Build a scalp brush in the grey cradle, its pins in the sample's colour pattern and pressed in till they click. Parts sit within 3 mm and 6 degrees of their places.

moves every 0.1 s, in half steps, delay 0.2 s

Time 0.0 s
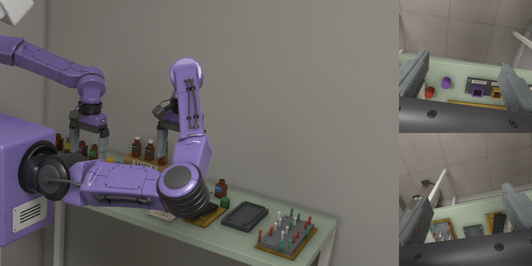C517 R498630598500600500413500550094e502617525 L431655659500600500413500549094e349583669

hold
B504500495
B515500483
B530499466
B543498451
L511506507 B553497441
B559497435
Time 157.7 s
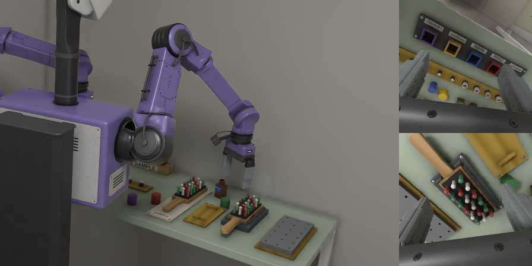C517 R544673679500600500445500583094e486564653 L412654710500600500402500517094e329584704

R540548558500532500460
R546556566500538500460
R548558567500538500476
R541552556500534500500
R530546543501526498500
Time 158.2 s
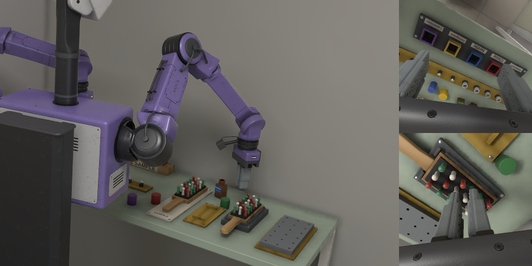C517 R552682690500600499463500593000e493571662 L412654710500600500402500517094e329584704

R516538525
R508534510502506499500
R501528502
R500524500
R496516501
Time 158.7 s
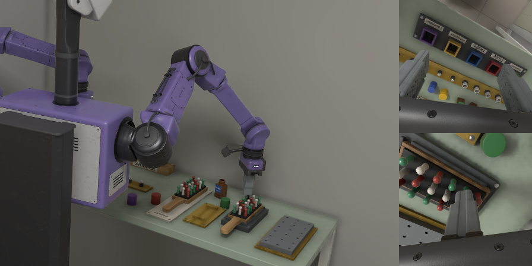C517 R557692697500600499477501597000e500581670 L412654710500600500401500517094e329584704

hold
R496514501
hold
hold
hold
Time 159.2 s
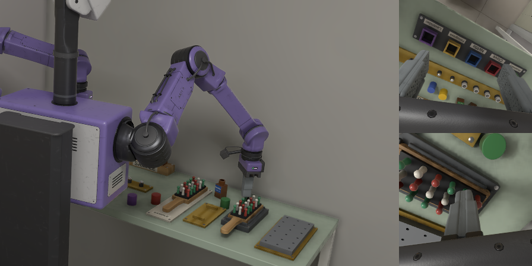C517 R556692697501600500477500597000e500581670 L411654710500600500402500517094e329584705

R500502500
R499490498499500502513e490496499
R494472490499494502500
R485456477500488500540
R470442457500476500536
R457436437500466500540
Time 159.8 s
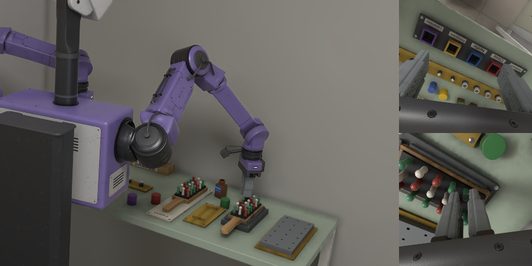C517 R556691697500600500476500597013e499580670 L412654711500600500401500517094e329585704

R453434427500460500500
R453440427498460499516
R464452443498468499500
R473466460498476501500
R485482477
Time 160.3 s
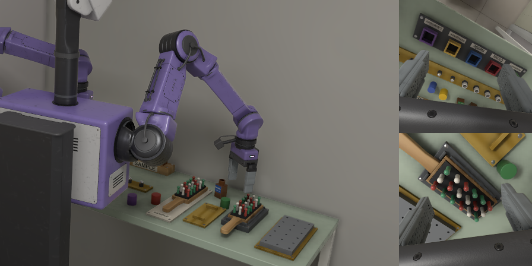C517 R548678685501600501454500589093e490568658 L412653710500600500401500517094e329584704

hold
hold
hold
hold
hold
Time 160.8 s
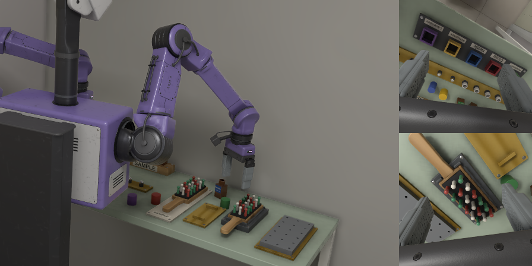C517 R544674679500600500445500583093e486564653 L412654710500600500402500517094e329584704

hold
hold
hold
hold
hold
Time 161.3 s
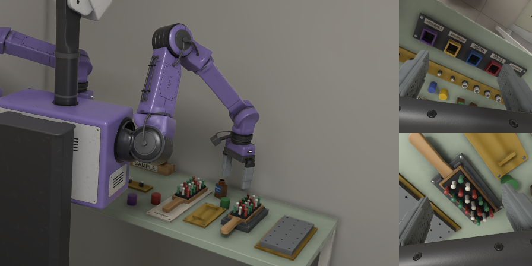C517 R544674679500600500445500584093e486564653 L412654710500600500402500517094e329584704

hold
hold
hold
hold
hold
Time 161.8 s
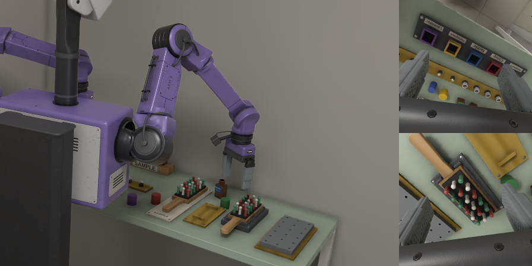C517 R544674679500600500445500584093e486564653 L412654710500600500402500517094e329584704

done
